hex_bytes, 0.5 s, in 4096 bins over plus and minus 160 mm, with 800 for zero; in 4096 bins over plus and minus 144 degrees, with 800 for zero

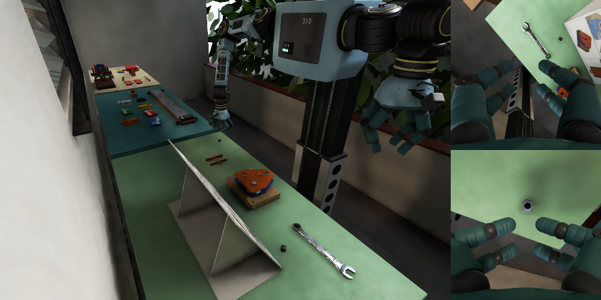R -33 568 1172, 0 100 0, -81 0 59, 20, tips 19 -18 109, 19 18 109, -19 18 109, -19 -17 109. L 322 237 424, 0 100 0, -99 0 15, 30, tips 19 23 131, 19 -23 131, -19 -23 131, -19 23 131. Base. Camera 620, -1 50 86, 100 2 0

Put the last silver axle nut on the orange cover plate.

7E982EA2780180079AD26800800800800800800800800800800800800803804801800800800BB6800800800800800800800800800800800800800800800
